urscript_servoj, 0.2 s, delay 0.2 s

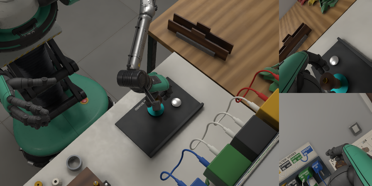R joints 49 27 -13 141 17 -71 98, 511 -100 413, 63 77 -12, 76 -57 33, 96, tips 15 -12 123, 21 106 124, 4 106 125, -13 107 122, -28 104 102. L joints 119 34 -112 90 82 -102 138, 563 215 95, 1 -7 -100, -7 -100 7, 46, tips 15 -16 124, 24 -77 125, 6 -77 125, -10 -40 66, -21 -39 59. Torso joints 183. Base. Camera 946 -171 1128, -37 30 -88, 63 78 0
servoj([0.8566, 0.4774, -0.2271, 2.4652, 0.2942, -1.2424, 1.7075]) # right
rq_move(0) # right
set_thumb([0.015, -0.012, 0.123]) # right
set_index([0.021, 0.106, 0.124]) # right
set_middle([0.004, 0.106, 0.125]) # right
set_ring([-0.013, 0.107, 0.122]) # right
set_little([-0.028, 0.104, 0.102]) # right
servoj([2.0723, 0.5904, -1.9629, 1.5669, 1.4336, -1.7799, 2.4096]) # left
rq_move(132) # left
set_thumb([0.015, -0.016, 0.124]) # left
set_index([0.024, -0.077, 0.125]) # left
set_middle([0.006, -0.077, 0.125]) # left
set_ring([-0.010, -0.040, 0.066]) # left
set_little([-0.021, -0.039, 0.059]) # left
set_torso([0.183])
set_base([0.000, 0.000, 0.0000])

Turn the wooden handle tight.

servoj([0.8608, 0.4769, -0.2271, 2.4648, 0.2966, -1.2445, 1.7070]) # right
servoj([2.0799, 0.4498, -2.0389, 1.3086, 1.7190, -1.8784, 2.7648]) # left
set_thumb([0.015, -0.015, 0.124]) # left
set_little([-0.021, -0.039, 0.060]) # left
